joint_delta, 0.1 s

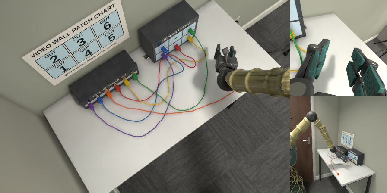R joints 145 15 -6 115 47 41 150, 797 -492 133, 63 -56 -54, -68 -73 -3, 46. Torso joints 527. Base. Camera 478 51 1185, 31 -11 -94, -54 -84 -8

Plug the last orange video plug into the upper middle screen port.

R492471491507613524501500 B500500500
